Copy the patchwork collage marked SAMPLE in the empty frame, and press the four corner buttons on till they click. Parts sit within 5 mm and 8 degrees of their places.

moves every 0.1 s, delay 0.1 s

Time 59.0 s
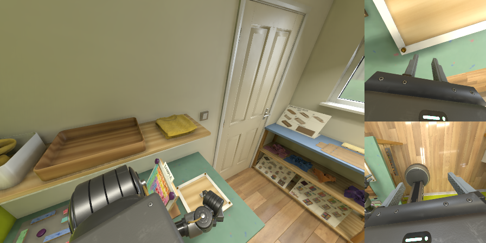C528 R623598228500600500557500418110e628520168 L536695327504600505600497493035e466650297 E555528

L456500455500523500500
L451500465499521502500
L455500474498516503500
L462501480498510503500
L473501486498505503500
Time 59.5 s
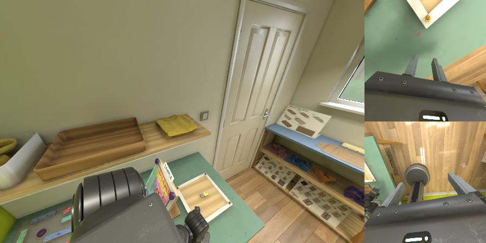C528 R623598228500600500557500418110e628520168 L515695308504600503592498460035e441647289 E555528

L482501491498502503500
L491500495498500502500
hold
hold
hold
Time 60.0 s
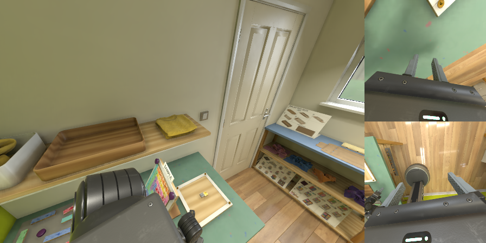C528 R623598228500600500557500418110e628520168 L508695305501600500590500457035e434645286 E555528

B497500503
B487500512
B472499524
R496498499 L497499499500500500500 B458499536
B446498544
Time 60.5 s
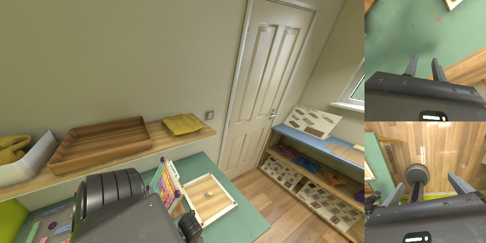C528 R622599228499600500557500418110e626520167 L507695305500600500591500457035e431645285 E555528

L495499498 B439497551
B437497554
R501500500 B439497552
R504502501 B443498548
B453498540
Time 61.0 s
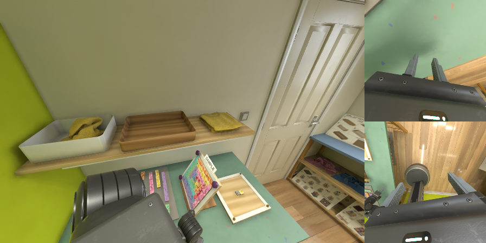C528 R623598228500600500557500418110e630520167 L508695305500600500590500457035e438645289 E555528

B465499529
B481500517
R504502500 L503500502
R506503501 L505501502
hold
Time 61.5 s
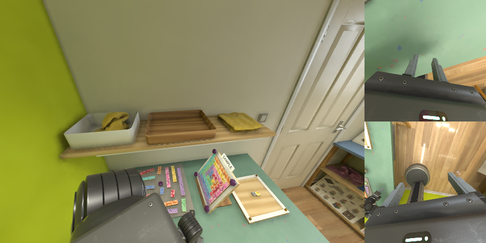C528 R623598228500600500557500418110e629520169 L508695305501600500590500457035e435645286 E555528

hold
hold
hold
hold
hold
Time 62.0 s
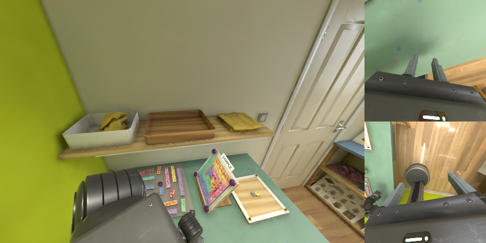C528 R623598228500600500557500418110e629520168 L508695305500600500590500457035e435645286 E555528

hold
hold
L497499506
L494499514501499499500
L490500528501496499500
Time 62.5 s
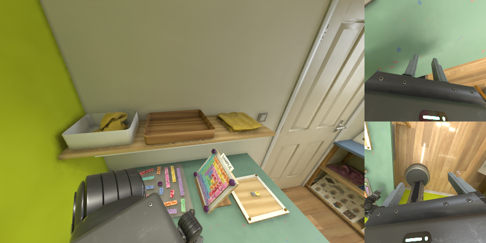C528 R623598228500600500557500418110e628520168 L507695307500600500590500457035e434645286 E555528

L487500539502493499500
L483500547502492499500
L481500551503491499500
L481500553504490499500
L481500554504490500500
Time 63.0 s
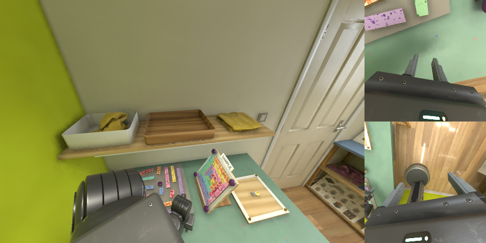C528 R623598228500600500557500418110e628520168 L500695327502600503595499469035e438647280 E555528

L481500555504490501500
L481500554504490501500
L481499554504491501500
L481499553503491501500
L481499552502491501500
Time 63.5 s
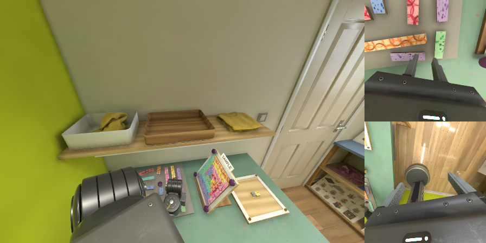C528 R623598228500600500557500418110e628520168 L491695354501600509599500485035e448649286 E555528

L482500549501491501500
L485502542499493501500
L488504533498496501500
L492507522496498501500
L495507512495499500500
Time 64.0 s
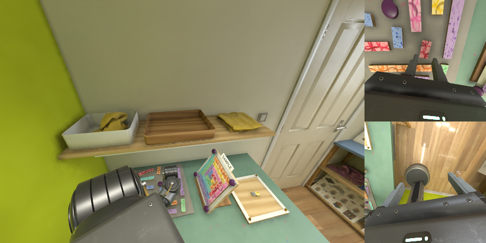C528 R623598228500600500557500418110e628520168 L483697374499600507600501496035e459650299 E555528

L498505504
hold
hold
hold
hold
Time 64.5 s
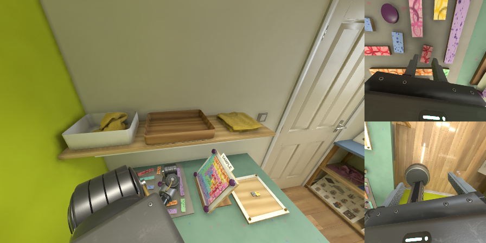C528 R623598228500600500557500418110e628520168 L483698376499600504600501497035e462649303 E555528

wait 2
L501504502498500499500
L502508503496500499500
L502512502
L501513501
L500512500
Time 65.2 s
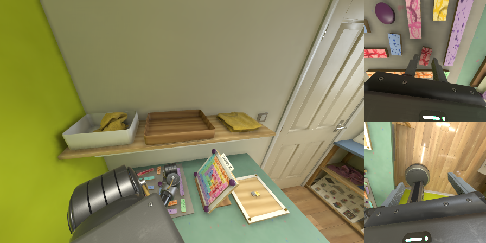C528 R623598228500600500557500418110e628520168 L483702376500600500600500497035e465649304 E555528

L500509500
hold
L500502499
hold
L500501500500500500486
hold
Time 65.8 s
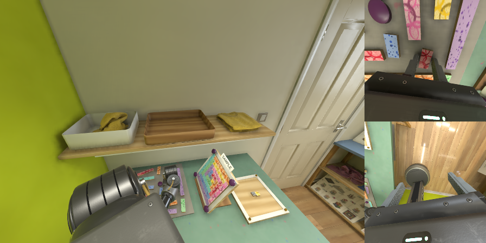C528 R623598228500600500557500418110e628520168 L483705376500600500600500497035e468649303 E555528

hold
hold
L500499500500500500493
hold
L500500500500500500504
hold
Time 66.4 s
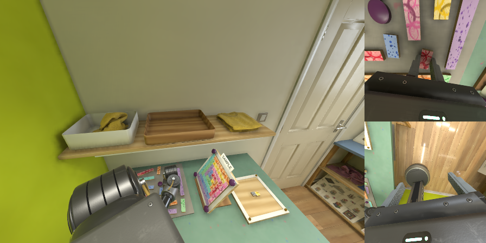C528 R623598228500600500557500418110e628520168 L483705377500600500600500497025e468649303 E555528

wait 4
L500492500502500500500
L501483498505501501500
L507476489507506501500
L515476478506513501500
L524483465504521500500
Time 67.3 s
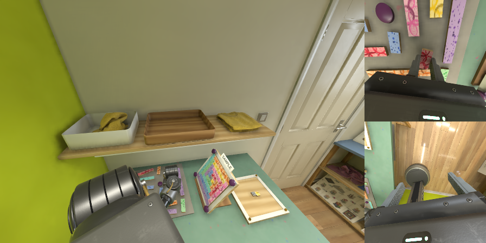C528 R623598228500600500557500418110e628520168 L485698374499600507600502492025e463650300 E555528

L530492456501526500500
L533498451500529500500e486501474
L533500451499530500500
L533501451498530501500
L533501451498530501500
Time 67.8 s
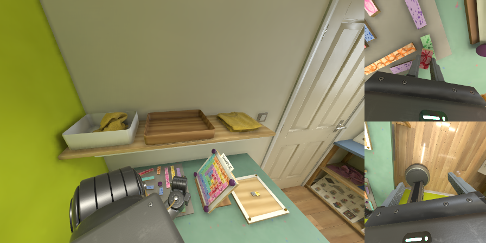C528 R623598228500600500557500418110e628520168 L500695352502600509585503448025e453650289 E555528

L532500451499530500500
L532500451498530500500
L533500451498530500500
L532500453499528500500
L529500458499522500500
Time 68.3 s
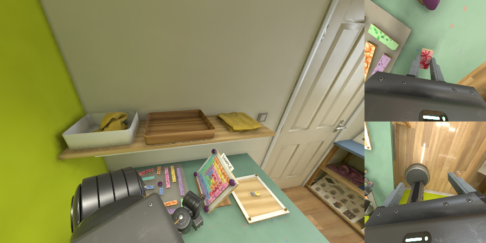C528 R623598228500600500557500418110e628520168 L516695328504600505549502413025e449650284 E555528

L523500465499515500500
L517500475499508500500
L511500483
L505500492499501500500
hold
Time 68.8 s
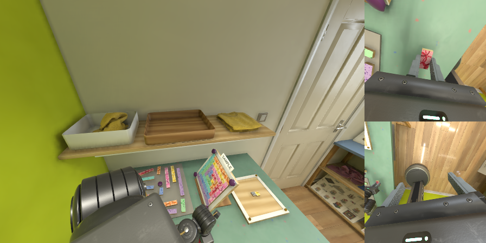C528 R623598228500600500557500418110e628520168 L525695314504600504532502405025e450650286 E555528

hold
hold
B503500496
B512500483
L501500500 B524499464
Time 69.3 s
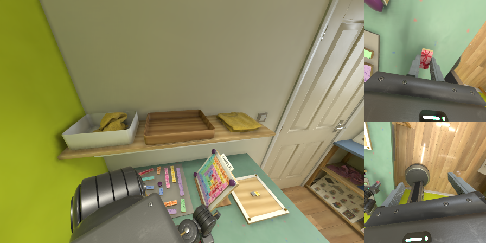C528 R623598228500600500557500418110e629520169 L525695314505600503532501405025e451650285 E555528

R503502500 B536498444
R506503500 L505501501 B543497432
B547497429
L502500499 B545497432
B539497441
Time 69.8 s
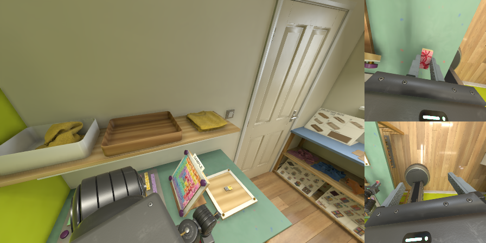C528 R623599228500600500557500418110e626520169 L525695313504600503532501405025e446650283 E555528

B529498455
B516499476
R496498500 L496499500
R496498501
hold
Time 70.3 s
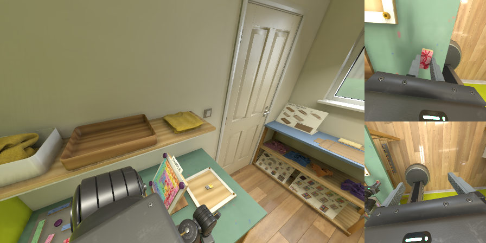C528 R623599228500600500557500418110e627520168 L524695314504600503532501405025e450650286 E555528

hold
hold
hold
hold
hold
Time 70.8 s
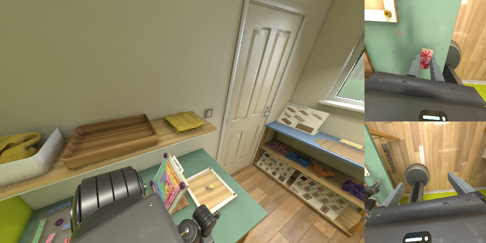C528 R623599228500600500557500418110e628520168 L524695313504600503532501405025e450650285 E555528

L500500501
L504500505501500499500
L511499511
L521499522501499498500
L529499531501498498500
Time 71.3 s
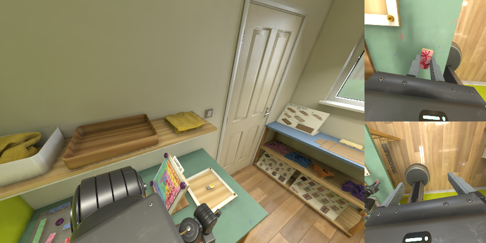C528 R623598228500600500557500418110e628520168 L527695316505600504532502405025e452650286 E555528

L532500539501497499500
L533499544501496501500
L530499548500496502500
L526499549499497502500
L521499550498497502500
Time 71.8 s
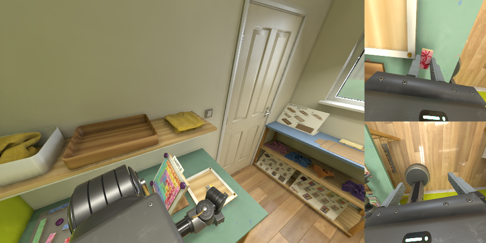C528 R623598228500600500557500418110e628520168 L543695337504600504537502407025e473651294 E555528

L517499552498496503500
L513499554498496503500
L509499555498497502500
L505499556499497501500
L501499555500497500500
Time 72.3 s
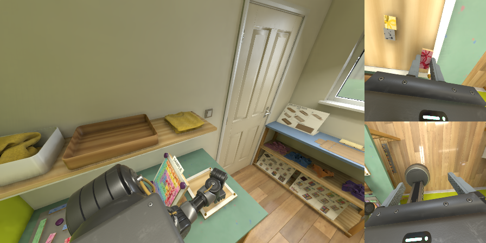C528 R623598228500600500557500418110e628520168 L550695363500600500542500409025e493644309 E555528

L496499554501497500500
L493500551501497500500
L492501543500497500500
L493503535
L495505524
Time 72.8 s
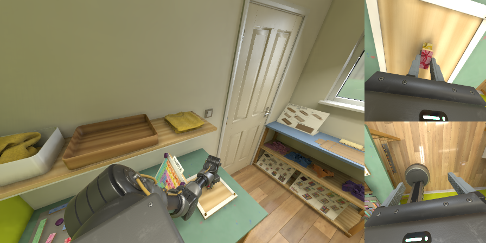C528 R623598228500600500557500418110e628520168 L548696388500600499547499412025e502634325 E555528

L497506514
L499504506
hold
hold
hold
hold
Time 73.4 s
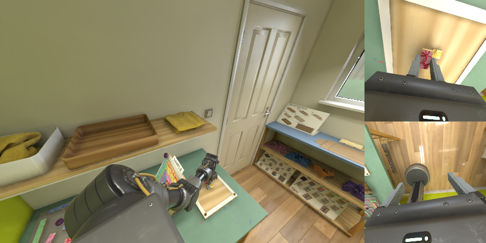C528 R623598228500600500557500418110e628520168 L547698393500600500547500412025e503630331 E555528

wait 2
L498500501
L497500503
L497502503
L499504502
L500508500
L500509500
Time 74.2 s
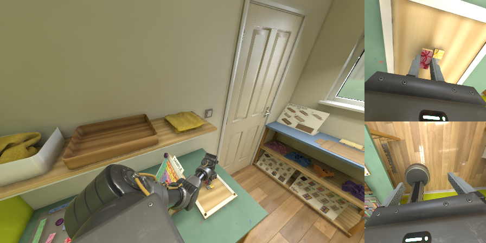C528 R623598228500600500557500418110e628520168 L546699394500600500547500412025e503630331 E555528

L500508500
L501505500
L501503499
L501502498
hold
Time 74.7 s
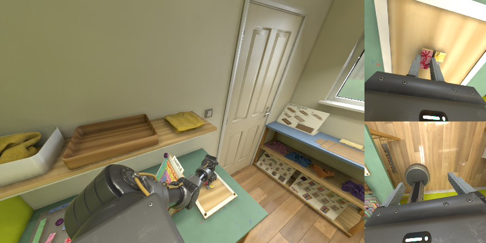C528 R623598228500600500557500418110e628520168 L547702394500600500547500412025e504629332 E555528

hold
hold
L500500500500500500510
L500500500500500500506
hold
hold
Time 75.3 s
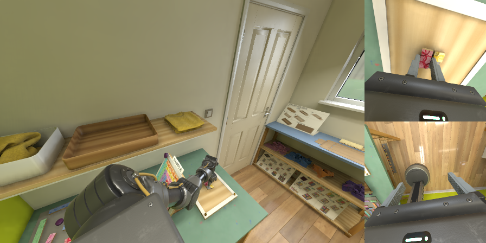C528 R623598228500600500557500418110e628520168 L547702394500600500547500412031e504629332 E555528

hold
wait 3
L500493498
L501487494
L503483481
L504484467500500500504
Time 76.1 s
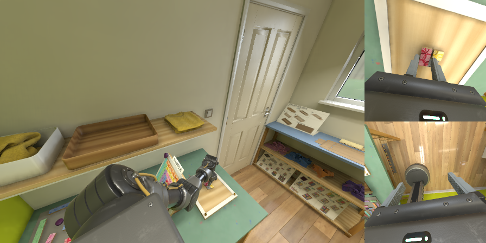C528 R623598228500600500557500418110e628520168 L547700393500600500547500412031e503630330 E555528

L505489453500501500500
L505495447
L504500442500502500500
L501501442
L498501442501502499500
